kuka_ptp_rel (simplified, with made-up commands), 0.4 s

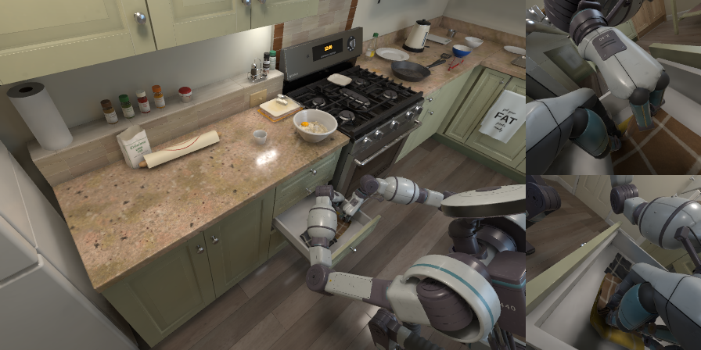R joints 70 49 -43 110 79 -70 -53, 645 -165 510, 9 -3 -100, -3 100 -3, 0, tips 20 42 154, 31 62 155, 3 62 155. L joints 81 11 -49 86 61 -75 -41, 735 -158 507, 1 -3 -100, -2 100 -3, 0, tips 21 -42 154, 30 -60 154, 7 -62 154. Torso joints 184. Base. Camera 224 844 1796, 54 -46 -71, -61 -79 4

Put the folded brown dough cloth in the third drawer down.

R: GRIP(22.3)
R: SET_thumb({thumb_x -4.4, thumb_y -51.0, thumb_z 16.2})
R: SET_index({index_x 1.5, index_y 44.7, index_z 13.2})
R: SET_middle({middle_x -2.3, middle_y 30.3, middle_z 6.8})
L: GRIP(21.3)
L: SET_thumb({thumb_x -4.0, thumb_y 47.8, thumb_z 16.2})
L: SET_index({index_x 1.7, index_y -44.6, index_z 12.1})
L: SET_middle({middle_x -1.5, middle_y -25.4, middle_z 5.1})
